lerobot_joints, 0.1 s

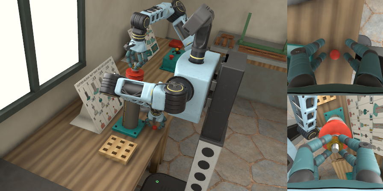R joints 135 22 -100 107 132 -87 96, 338 -16 392, 0 0 -100, 96 -28 0, 12, tips 19 -14 129, 19 14 129, -19 15 129, -19 -14 129. L joints 86 1 -129 122 -143 46 -28, 208 -88 28, 5 -42 -91, -99 -10 0, 42, tips 19 29 131, 19 -29 131, -19 -29 131, -19 29 131. Torso joints 659. Base. Camera -81 1073 954, 26 -80 -53, -92 -37 11
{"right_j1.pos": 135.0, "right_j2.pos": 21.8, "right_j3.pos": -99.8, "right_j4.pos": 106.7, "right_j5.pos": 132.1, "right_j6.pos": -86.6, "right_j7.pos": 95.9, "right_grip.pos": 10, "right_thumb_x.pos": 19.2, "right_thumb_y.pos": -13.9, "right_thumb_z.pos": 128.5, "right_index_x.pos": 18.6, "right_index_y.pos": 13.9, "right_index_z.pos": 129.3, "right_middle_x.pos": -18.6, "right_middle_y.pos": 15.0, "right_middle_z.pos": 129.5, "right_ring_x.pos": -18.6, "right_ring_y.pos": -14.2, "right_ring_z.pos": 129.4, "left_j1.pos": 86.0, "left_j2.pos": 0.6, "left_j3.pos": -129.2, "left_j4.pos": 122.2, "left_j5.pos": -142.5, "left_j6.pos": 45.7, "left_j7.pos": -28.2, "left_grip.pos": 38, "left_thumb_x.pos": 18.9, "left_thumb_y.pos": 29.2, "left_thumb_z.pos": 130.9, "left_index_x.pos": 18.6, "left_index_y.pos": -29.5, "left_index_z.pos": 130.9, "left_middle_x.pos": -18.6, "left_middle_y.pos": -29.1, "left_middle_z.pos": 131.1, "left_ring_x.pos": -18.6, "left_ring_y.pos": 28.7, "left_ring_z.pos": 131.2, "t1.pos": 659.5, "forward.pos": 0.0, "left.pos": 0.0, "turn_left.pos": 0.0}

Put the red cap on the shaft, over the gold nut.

{"right_j1.pos": 135.1, "right_j2.pos": 21.9, "right_j3.pos": -99.8, "right_j4.pos": 106.7, "right_j5.pos": 132.3, "right_j6.pos": -86.7, "right_j7.pos": 96.3, "right_grip.pos": 0, "right_thumb_x.pos": 18.3, "right_thumb_y.pos": 2.0, "right_thumb_z.pos": 120.8, "right_index_x.pos": 18.6, "right_index_y.pos": -12.7, "right_index_z.pos": 114.3, "right_middle_x.pos": -18.6, "right_middle_y.pos": -13.7, "right_middle_z.pos": 113.5, "right_ring_x.pos": -18.6, "right_ring_y.pos": 13.8, "right_ring_z.pos": 112.8, "left_j1.pos": 85.0, "left_j2.pos": 0.2, "left_j3.pos": -129.5, "left_j4.pos": 121.3, "left_j5.pos": -143.4, "left_j6.pos": 45.6, "left_j7.pos": -28.0, "left_grip.pos": 27, "left_thumb_x.pos": 19.0, "left_thumb_y.pos": 24.9, "left_thumb_z.pos": 130.4, "left_index_x.pos": 18.6, "left_index_y.pos": -23.1, "left_index_z.pos": 129.9, "left_middle_x.pos": -18.6, "left_middle_y.pos": -23.3, "left_middle_z.pos": 130.1, "left_ring_x.pos": -18.6, "left_ring_y.pos": 22.9, "left_ring_z.pos": 130.2, "t1.pos": 659.6, "forward.pos": -0.1, "left.pos": 0.1, "turn_left.pos": 0.0}
